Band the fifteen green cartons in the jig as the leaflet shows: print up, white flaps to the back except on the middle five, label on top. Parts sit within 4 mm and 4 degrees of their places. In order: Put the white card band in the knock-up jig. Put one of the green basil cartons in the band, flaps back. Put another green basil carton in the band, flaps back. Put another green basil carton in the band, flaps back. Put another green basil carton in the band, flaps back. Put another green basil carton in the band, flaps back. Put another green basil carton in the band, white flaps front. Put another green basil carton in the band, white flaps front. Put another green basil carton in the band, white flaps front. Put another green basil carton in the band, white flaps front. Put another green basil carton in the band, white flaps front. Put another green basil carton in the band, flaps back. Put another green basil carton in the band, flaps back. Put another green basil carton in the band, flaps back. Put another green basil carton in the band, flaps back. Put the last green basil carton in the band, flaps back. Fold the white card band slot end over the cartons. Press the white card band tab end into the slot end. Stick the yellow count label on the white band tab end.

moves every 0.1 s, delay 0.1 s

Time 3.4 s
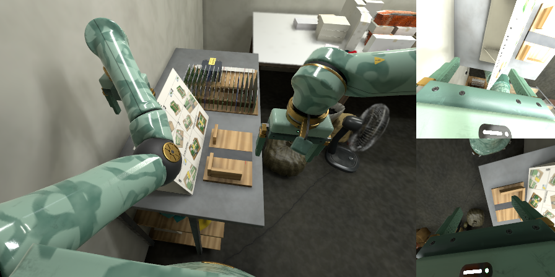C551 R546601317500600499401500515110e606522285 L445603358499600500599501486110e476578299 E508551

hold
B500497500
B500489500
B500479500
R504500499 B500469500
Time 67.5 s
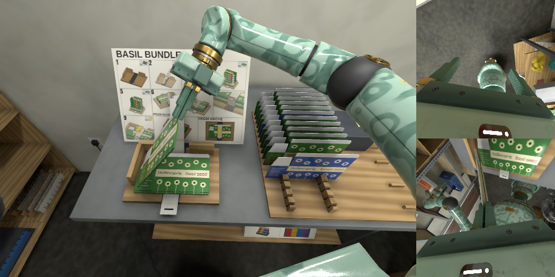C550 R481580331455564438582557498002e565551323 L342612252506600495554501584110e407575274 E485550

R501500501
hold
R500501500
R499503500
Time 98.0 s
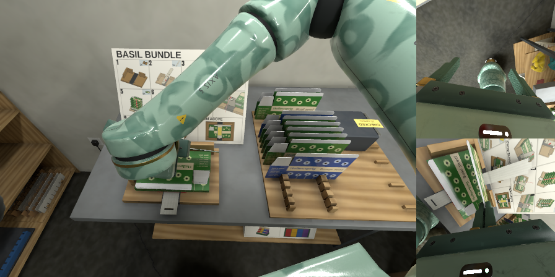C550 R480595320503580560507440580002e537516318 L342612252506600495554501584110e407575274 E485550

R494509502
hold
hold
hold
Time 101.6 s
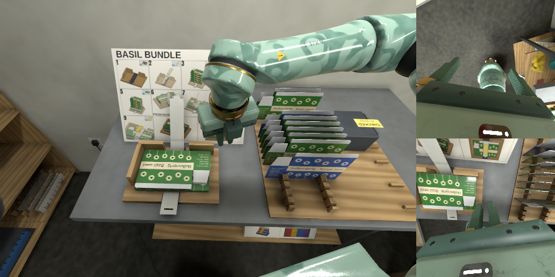C550 R514592327502599515599496513013e585532319 L342612252506600495554501584110e406575274 E485550

R541491533495538505500
R541493537496538503500
R540495540496538503500
R540496541496538503500
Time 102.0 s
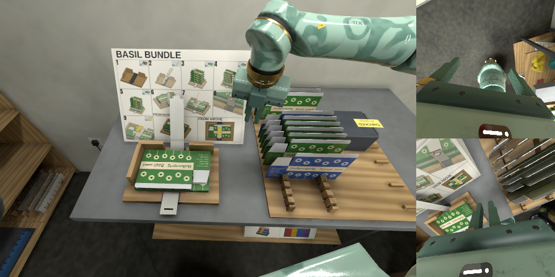C550 R530589341502600507593501463013e596534314 L342612252506600495554501584110e406575274 E485550

R541497542496539502500
R541500543497538502500
R541505544498536501500
R542511545499535500500
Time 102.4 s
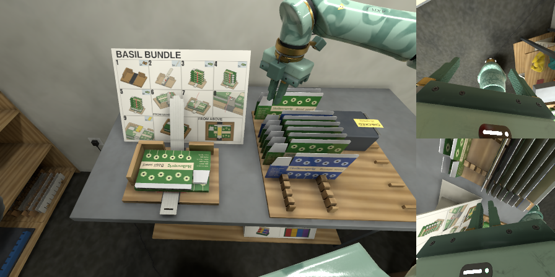C550 R548589360500600500557500418013e602535311 L342612252506600495554501584110e406575274 E485550

R542515545500534500500
R540516543501531499500
R533514536501525499500
R525511527501519499500
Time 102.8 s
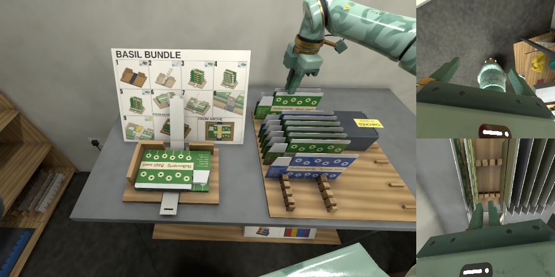C550 R567596380499600498507498400013e596539314 L342612252506600495554501584110e406575274 E485550

R513506514501510499500
R503501505501503499500
hold
hold
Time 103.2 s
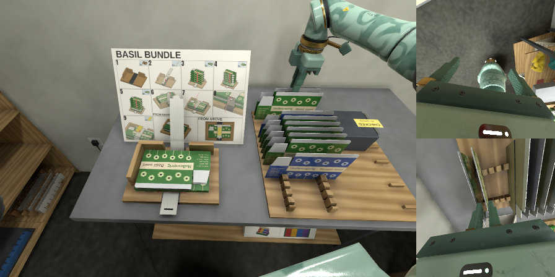C550 R571597384499600499497499400013e594540316 L342612252506600495554501584110e406575274 E485550

R500500500
hold
R500507500
R500520500501500500500
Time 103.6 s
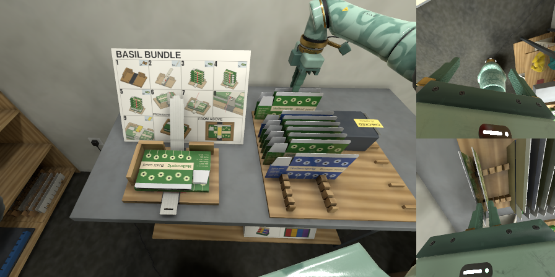C550 R571598384500600499498499400013e594540316 L342612252506600495554501584110e406575274 E485550

R499524500
R500516500
R500507500500500500487
R500502499
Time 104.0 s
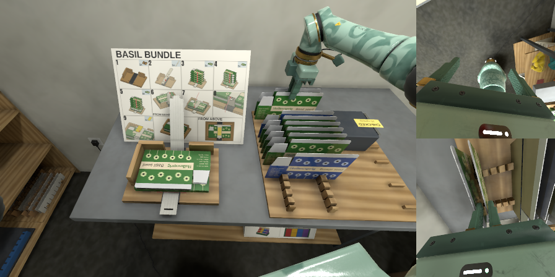C550 R571606384500600499497499400005e593545316 L342612252506600495554501584110e406575274 E485550

hold
hold
R500491500
R500476499
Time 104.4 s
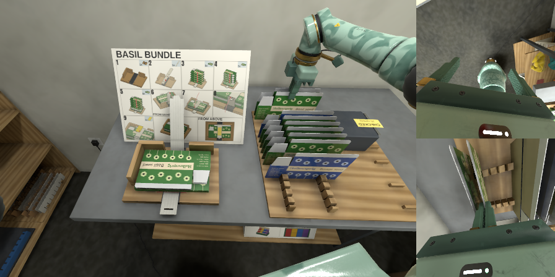C550 R571605384500600499497499400002e593544316 L342612252506600495554501584110e406575274 E485550

R500460496
R500447491
R500442486
R499441483
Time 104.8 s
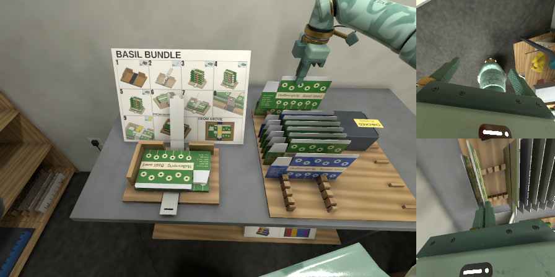C550 R571584381500600500497500400002e597534314 L342612252506600495554501584110e406575274 E485550

R495447478500495500500
R487458472500486500500
R479473467500476499500
R473489465501469499500
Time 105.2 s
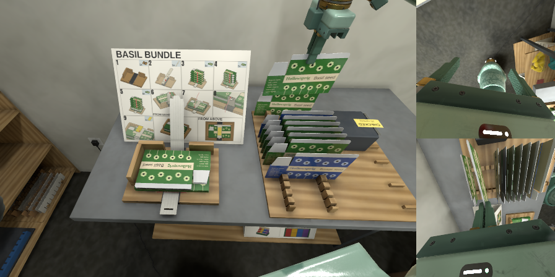C550 R567567372500600501512501401002e601526310 L342612252506600495554501584110e406575274 E485550

R470498465501466499500
R470501465501465499500
R469501465501464499500
R468502465501464498500
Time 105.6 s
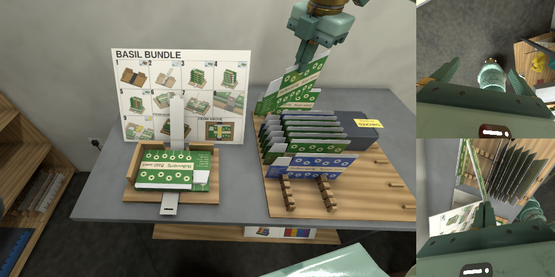C550 R554566357501600504559503419002e606525307 L342612252506600495554501584110e406575274 E485550

R467504467502464497500
R466506471503464497500
R465508473503465496500
R464509475504465495500
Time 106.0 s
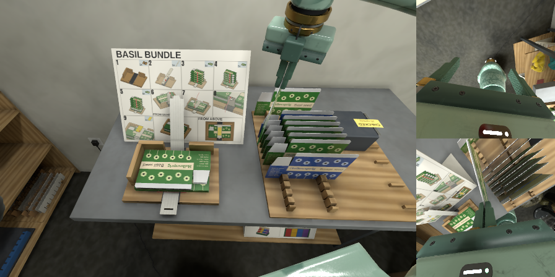C550 R540568343502600509592501461002e604524308 L342612252506600495554501584110e406575274 E485550

R463510476505465494500
R462510477506465494500
R463510478506466494500
R463510478505466494500e471492512
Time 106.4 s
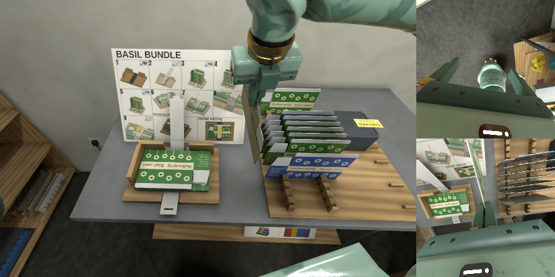C550 R523572333505598519599493513002e594522314 L342612252506600495554501584110e406575274 E485550

R463511479506466493500
R463512482507467491500
R462514485508468490500
R462516488509469488500
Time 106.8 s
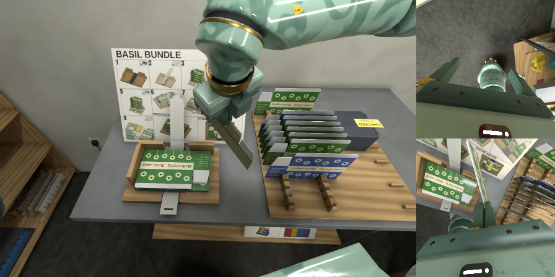C550 R507577325504595531578478558002e579518319 L342611252506600495554501584110e406575274 E485550

R463516490510469487500
R463516491510470486500
R462520493512471486500
R461526496513472486500
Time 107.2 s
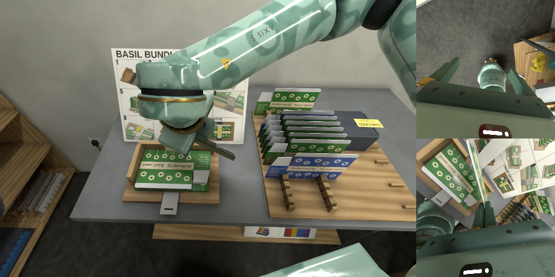C550 R491585321506588547538455581002e555514320 L342611252506600495554501584110e406575274 E485550

R465529499513476487500
R475528502511484491500
R485520502507491495500
R494509501
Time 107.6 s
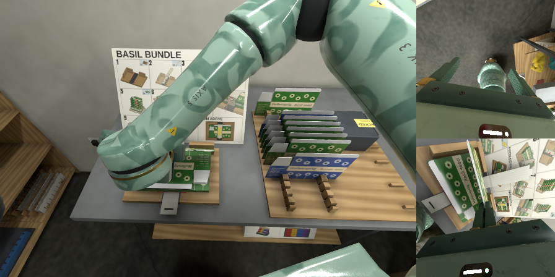C550 R478597321503578563503437578002e532516316 L342612252506600495554501584110e407575274 E485550

hold
hold
hold
R500503502
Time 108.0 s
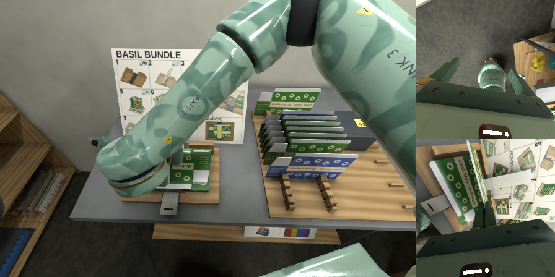C550 R477599321503577564502436577002e529518316 L342612252506600495554501584110e406575274 E485550

R499507504501500500500
R498510505
R498511505
R498510505
